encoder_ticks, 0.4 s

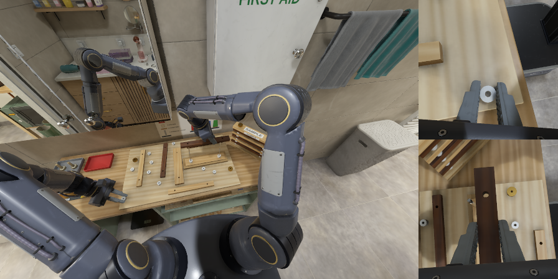R joints -24 38 5 88 -42 83 -44, 472 -122 231, 1 -43 -90, -100 0 -1, 25. L joints 30 42 -16 96 17 60 23, 355 356 29, -14 -56 -82, -97 25 0, 19. Torso joints 512. Base. Camera 48 -14 742, 63 -13 -76, -20 -98 0
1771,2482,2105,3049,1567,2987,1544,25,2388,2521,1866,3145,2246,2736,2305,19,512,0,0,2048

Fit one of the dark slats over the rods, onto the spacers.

1773,2488,2105,3058,1569,2979,1549,17,2387,2521,1866,3145,2246,2736,2305,11,512,0,0,2048
